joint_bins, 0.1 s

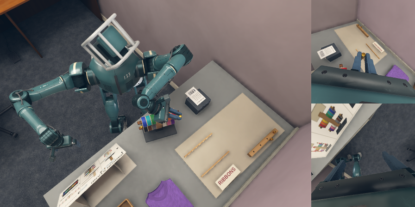R joints 126 60 -110 101 -71 98 -141, 432 -319 162, 0 0 -100, 0 -100 0, 110. L joints 153 23 -126 95 -84 115 113, 442 274 361, 24 78 -57, 95 -30 0, 12. Torso joints 351. Base. Camera 765 116 1274, -41 6 -91, 18 98 -1

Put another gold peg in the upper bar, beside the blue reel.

128 128 128 128 128 128 128 255 129 116 127 127 140 128 140 19 128 128 128 128
